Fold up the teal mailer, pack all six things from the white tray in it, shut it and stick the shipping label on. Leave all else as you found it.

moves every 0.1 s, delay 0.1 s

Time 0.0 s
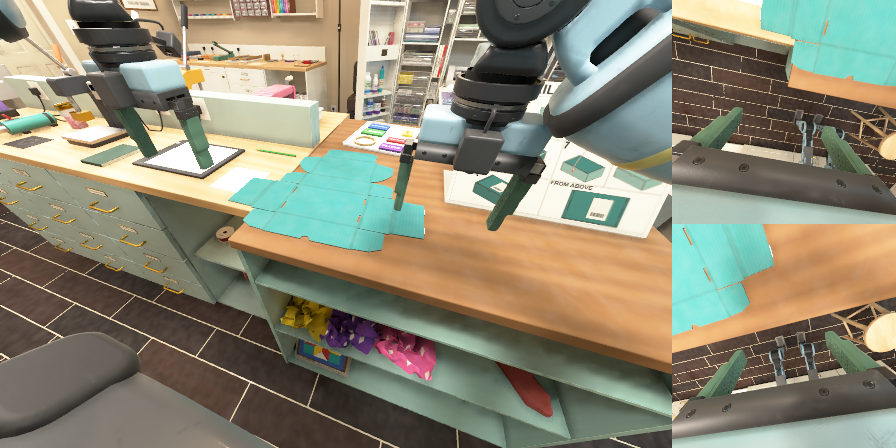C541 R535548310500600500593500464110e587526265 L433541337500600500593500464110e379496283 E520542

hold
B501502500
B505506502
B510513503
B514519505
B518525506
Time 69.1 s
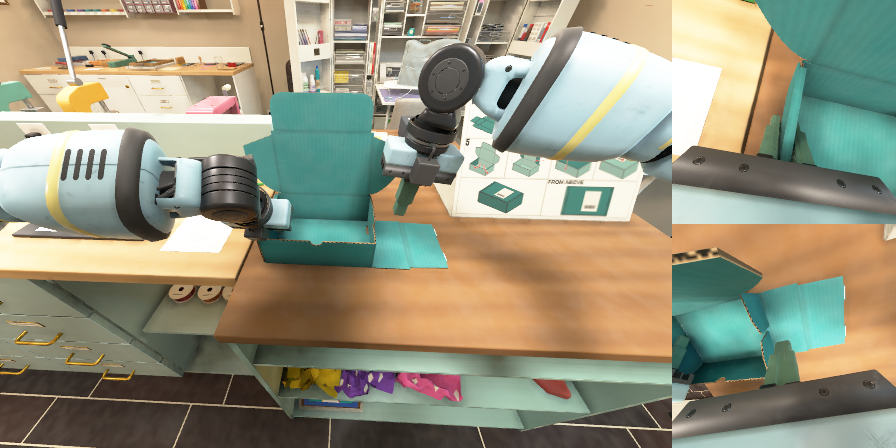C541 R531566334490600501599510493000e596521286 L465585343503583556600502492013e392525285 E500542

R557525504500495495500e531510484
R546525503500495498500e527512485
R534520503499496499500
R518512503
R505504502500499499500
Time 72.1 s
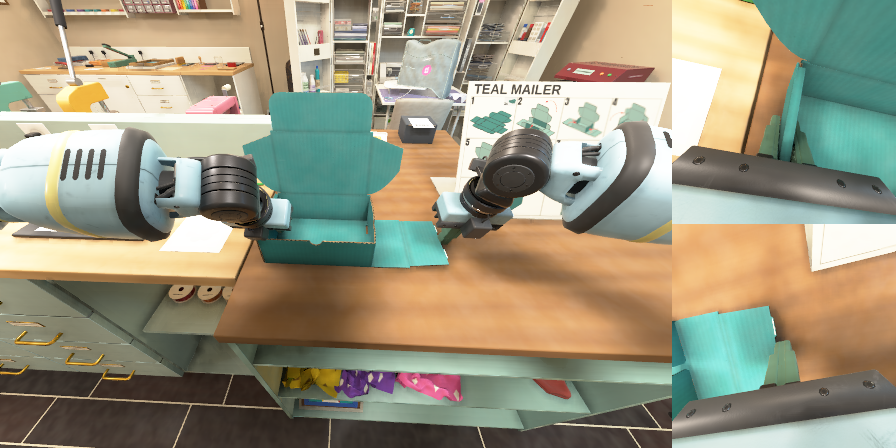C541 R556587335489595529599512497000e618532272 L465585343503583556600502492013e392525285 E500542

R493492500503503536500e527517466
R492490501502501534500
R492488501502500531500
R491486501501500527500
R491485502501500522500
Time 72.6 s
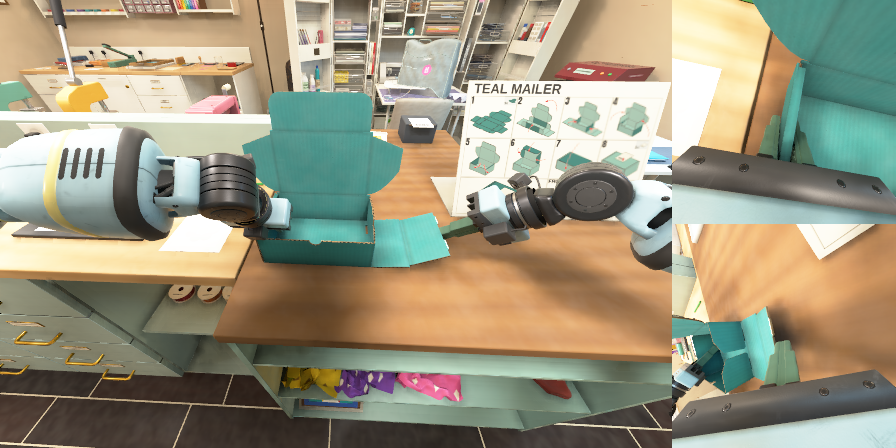C541 R553581334440571537574567495000e632542254 L465585343503583556600502492013e392525285 E500542

R489484503502500514500
R487485503502501507500
R482486503501501503500
R478487502500501502500
R475489503500501500500e493491513
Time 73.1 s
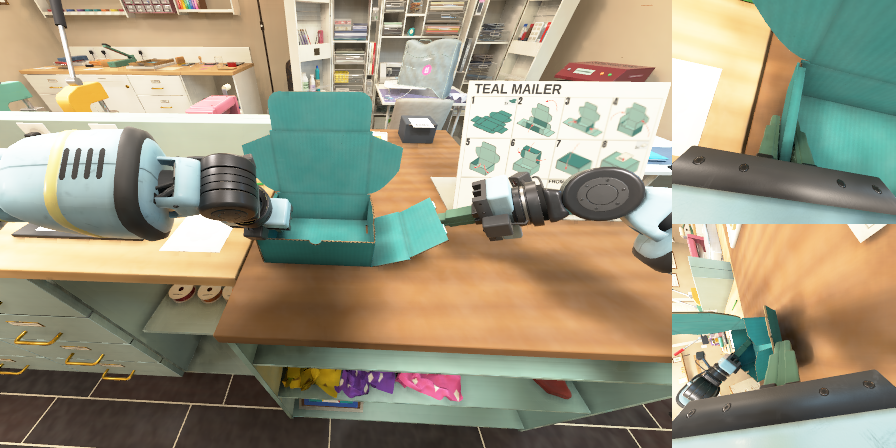C541 R545572335428557540561579496000e633544253 L465585343503583556600502492013e392525285 E500542

R475492503501501499500
R483495502
hold
R499501502
hold
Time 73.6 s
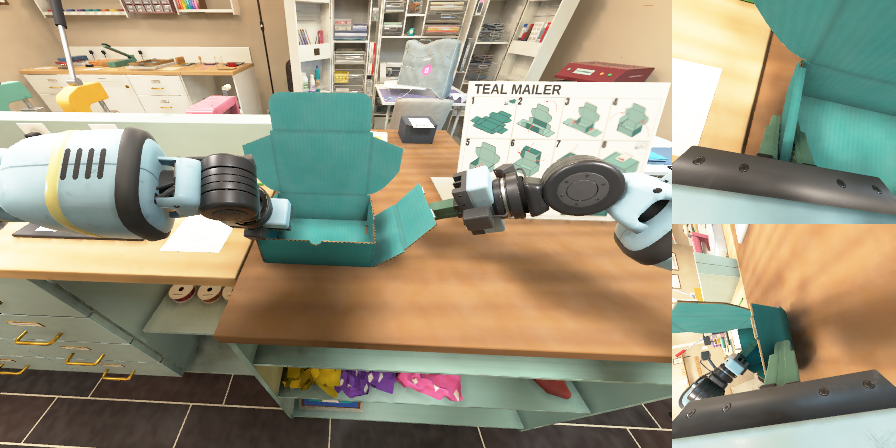C541 R537569335429557541561579496000e630541258 L465585343503583556600502492013e392525285 E500542

R500502502500501499540
R504507502501502499540
R505510502502503498540
R493502502504505498526
R477491503505506498500
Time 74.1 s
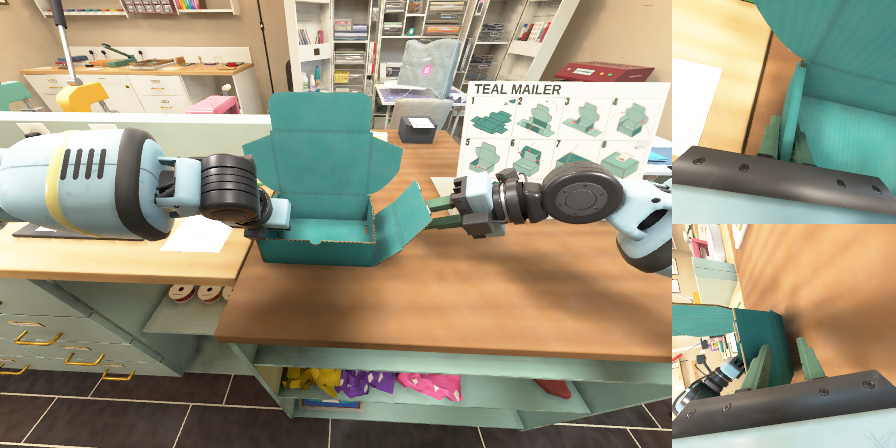C541 R539572336432558545563578495043e630541257 L465585343503583556600502492013e392525285 E500542

R466489503505507499500
R462492504505507500500
R461498503505506499500e478497527
R463503503505505495500
R470507503503504488500
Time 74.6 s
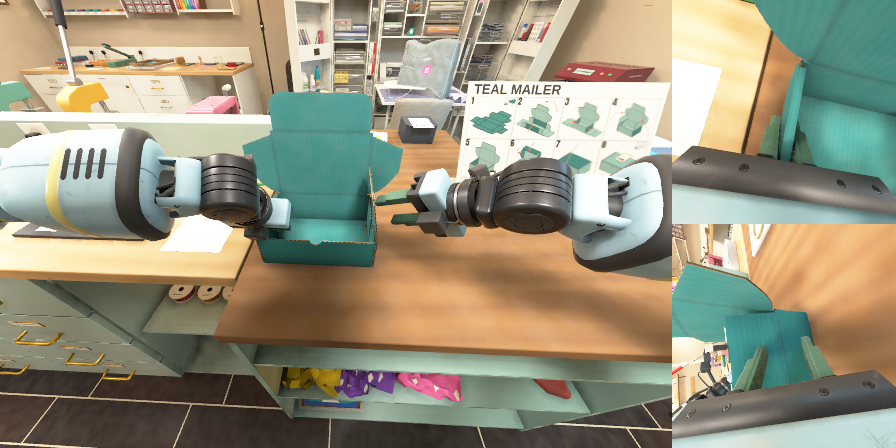C541 R521568337440554558565576496047e623539268 L465585343503583556600502492013e392525285 E500542

R477510502501502481500
R484510503499501476500
R490510504498500474500e463473523 Le502505502
R493512504498500473500e460472521
R494516505498500472500
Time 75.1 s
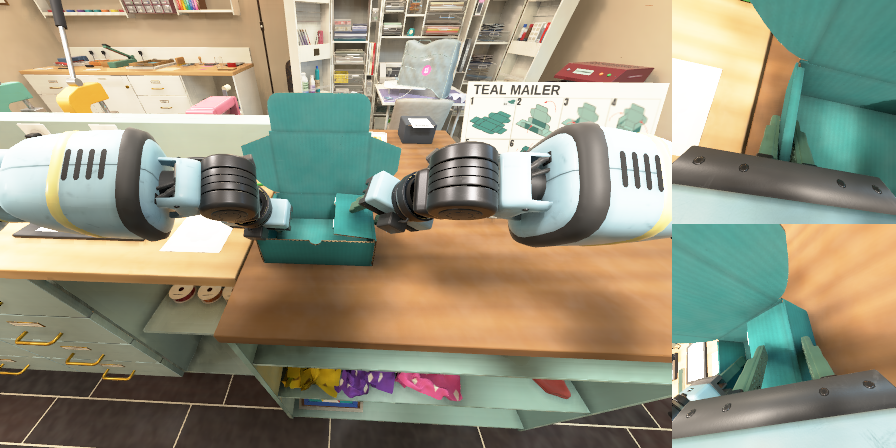C541 R512571338466572561588546494048e606531282 L464585343503583556600502492013e392525285 E500542

R495520506497499473500
R497523506497499475500
R498524506497500480500
R499523505498500486500
R499516504498500493500e487500504
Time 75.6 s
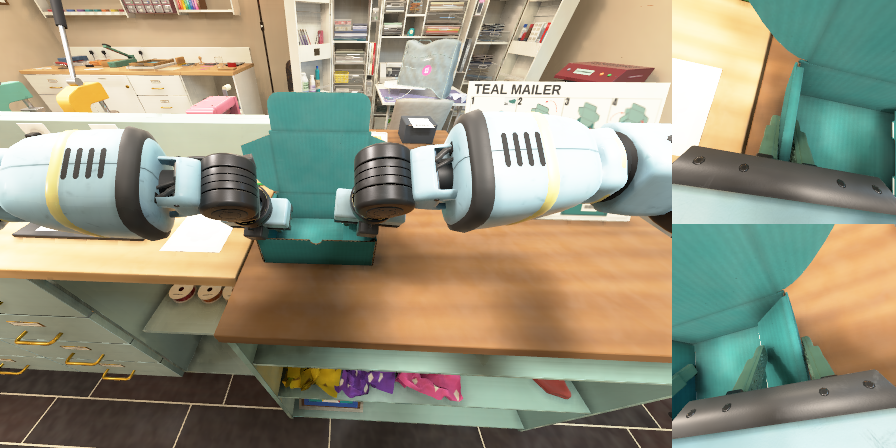C541 R511579340502581558600504492049e586523291 L465585343503583556600502492013e392525285 E500542

R499510503
hold
hold
hold
R505501501499500500490 L499500503502499501511
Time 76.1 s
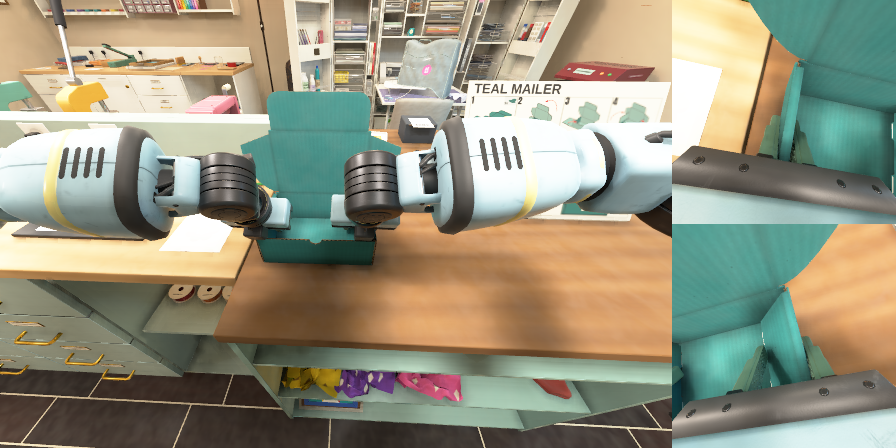C541 R511581340504582558600500493049e582522292 L464585343503583556600502492013e392525285 E500542

R510499501499500500490 L499487502501499501500
R512497501500500500490 L501469498498500500500
R510497499500500500490 L501454492494501500500e501475493
R507498499500500500490 L496449488489504502500e500472491
R504500500500500499490 L489452487484509503500e497478490
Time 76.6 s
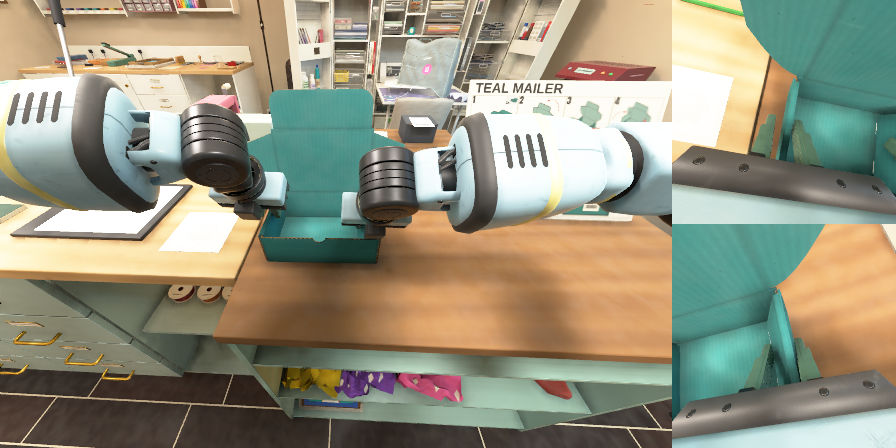C541 R516580340504582558600501493026e587522290 L464570341502587550600503492024e392519283 E500542

R502502500499500499490 L476466490482519505500e490489489
R501505500499500499490 L464479493483528507500
R501510500499500499490 L458485495484532508500
R501515500499500498490 L458487496484533508500
R501518500499501498490 L460488496485531507500
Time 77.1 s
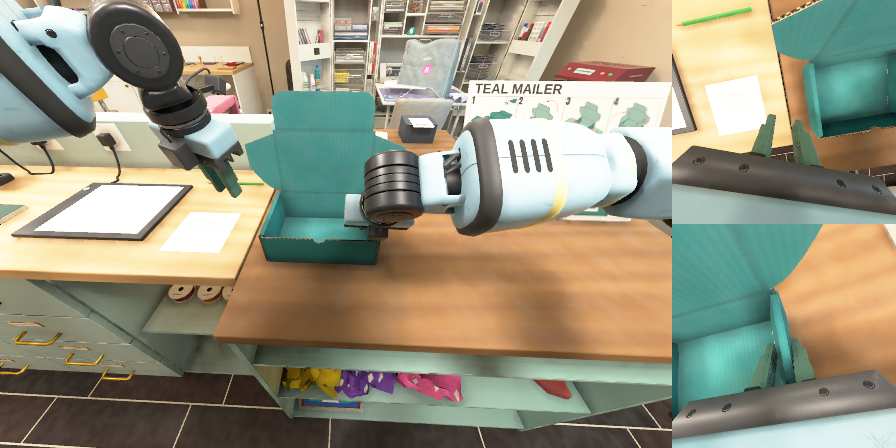C541 R516581340502581558600502494021e588523289 L448556337504598520586507449024e387514278 E500542

R501523500 L463490497487527507500e499497498
R501524500 L471493499490521506500
L481495501493515504500
L490499502496508502500
R501524500496500498500 L497501503498502501500
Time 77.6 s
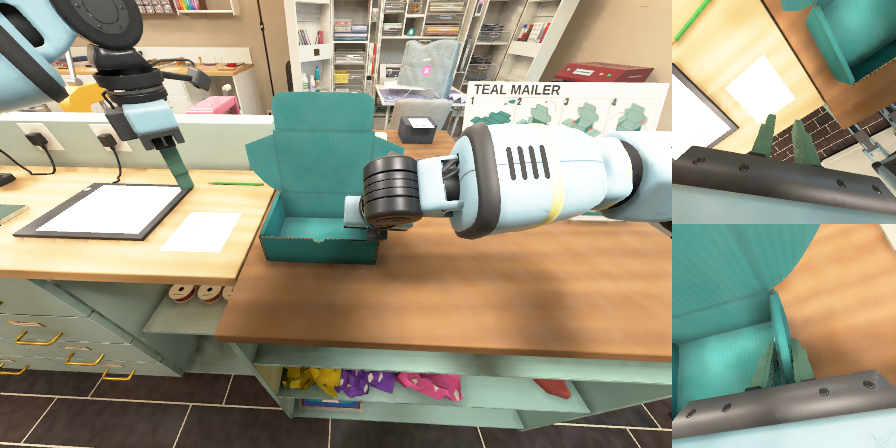C541 R516581341502580560600502493020e588523290 L432551336498600501559502419024e385514277 E500542

hold
hold
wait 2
L499502504
L499502505
hold
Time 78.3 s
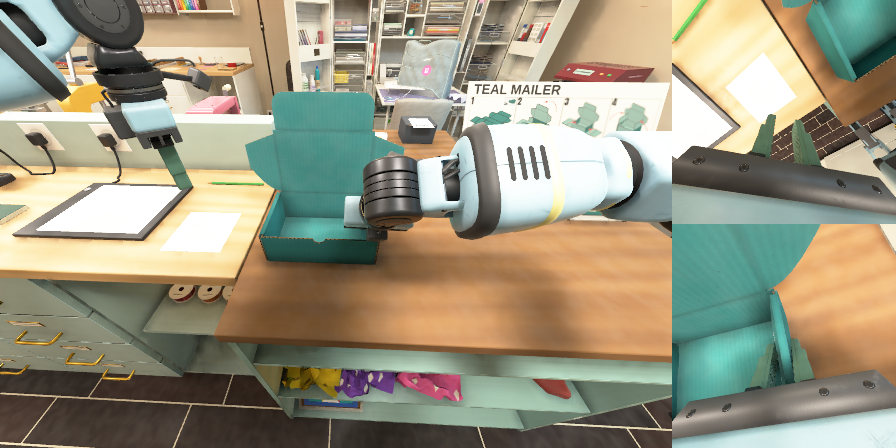C541 R516581341503580560600502493020e588523290 L432551336498600500559501419024e386514278 E500542

hold
hold
R501526500496500498504
R501528500
R501528500
R501521501496501499504
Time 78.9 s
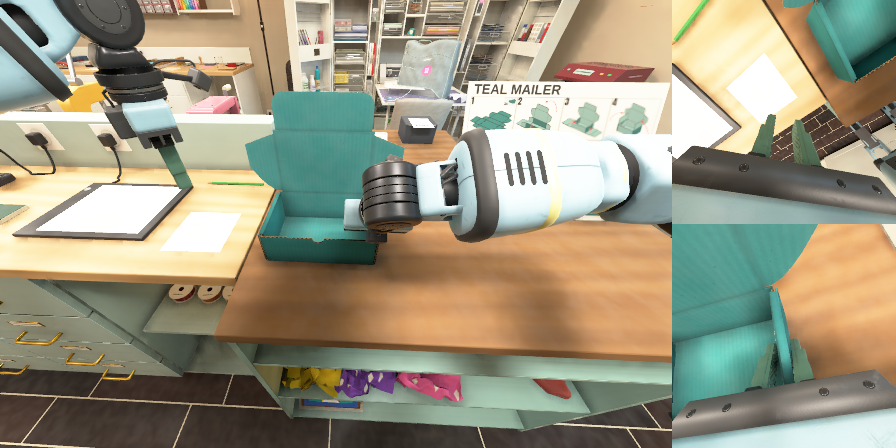C541 R516583340503580560600501494019e588524290 L432551336498600500559501419024e386514278 E500542

R501519501
R501517501497500498500
hold
hold
hold
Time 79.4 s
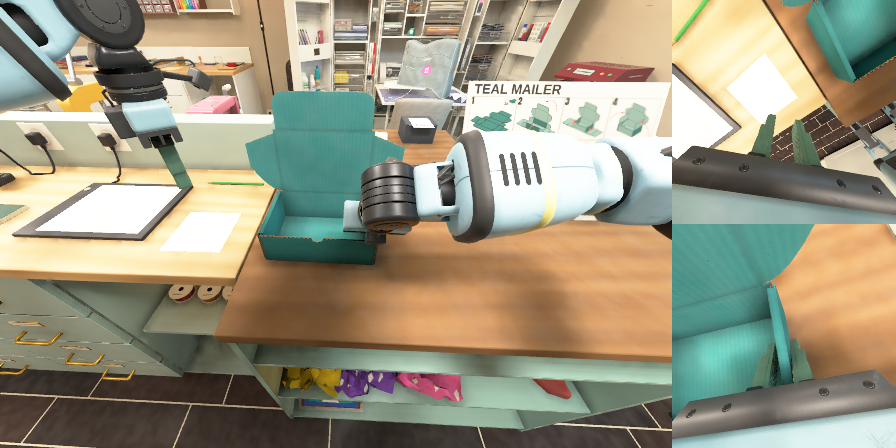C541 R516583340503581559600501493018e588525290 L432551336498600500559501419024e386514278 E500542

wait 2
R502507501497500499490e498497500
R502498501
R501492501
R500488501501500499495
R499491500501500500495
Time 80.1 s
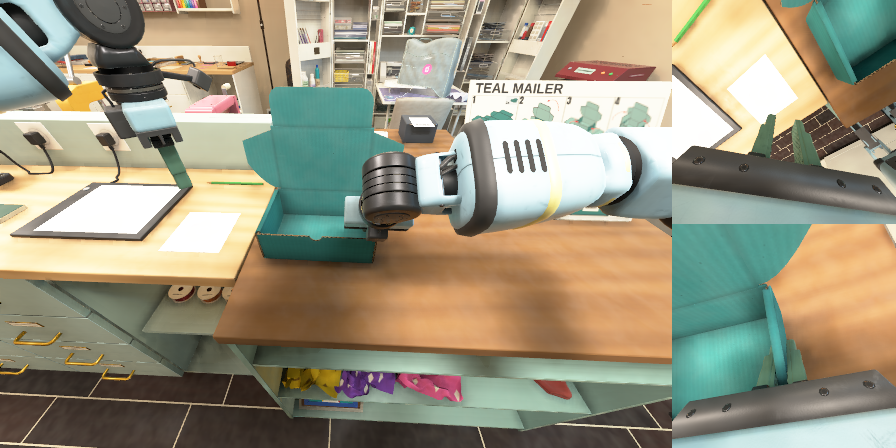C541 R516581340504582557600500493009e587522289 L432551336498600500559501419024e386514277 E500542

hold
R500502500500500500500
R500504500
R500508500
R500512500
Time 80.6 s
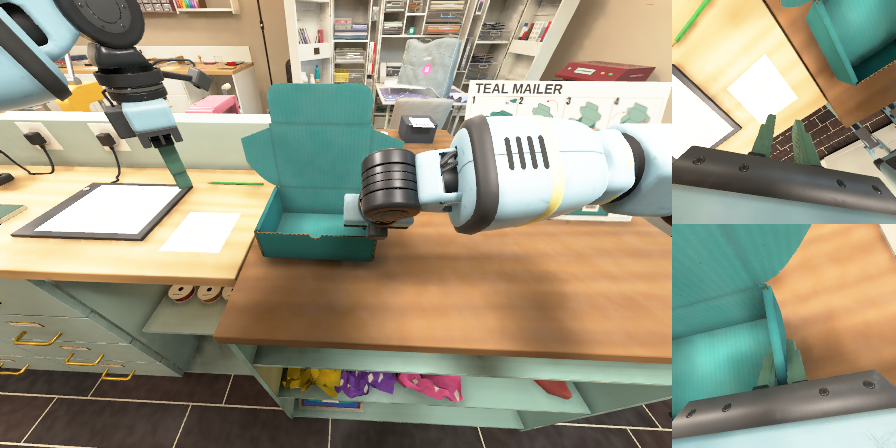C541 R516581340504582557600500493009e587522289 L432551336498600500559501419024e386514277 E500542

R500515500
R500514500
R500514499
hold
hold
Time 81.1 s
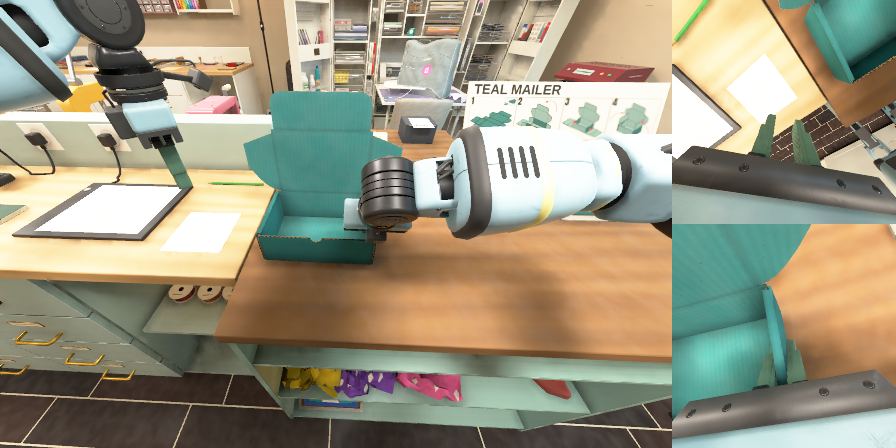C541 R516584341504582557600500493009e587524290 L432551336498600500559501419024e386514277 E500542

hold
R500516499500500500514
R500518499500500500504
R501515501
R502515500502500499500
R502513501
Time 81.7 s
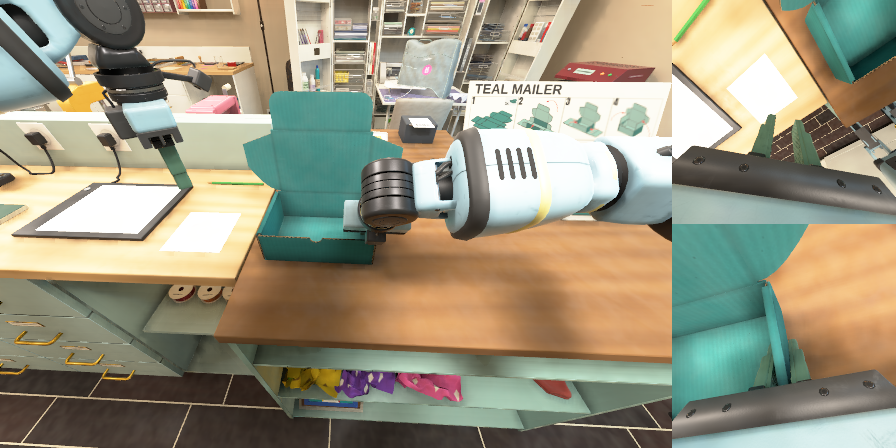C541 R516585340503583555600501493013e587525290 L432551336498600500559501419024e386514277 E500542

R502512501
hold
hold
hold
E493499
E473497
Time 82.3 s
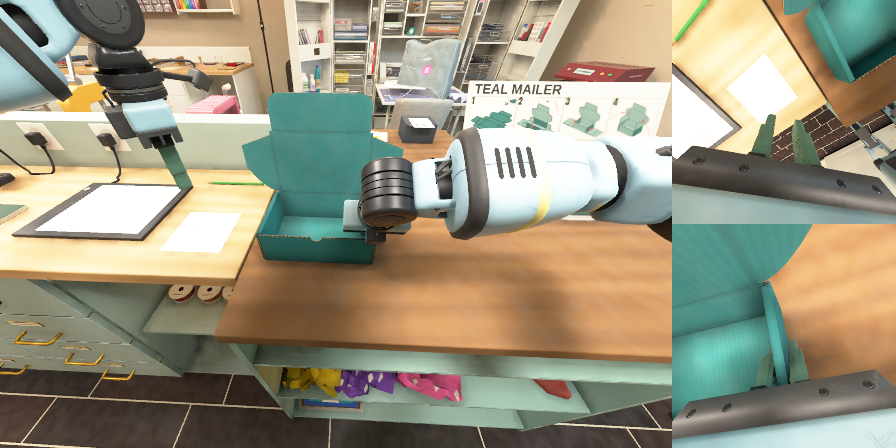C541 R516585340503584555600501493013e587525290 L432551336498600500559501419024e386514277 E500542

E442494
E408490
E379487
E359486
E351485
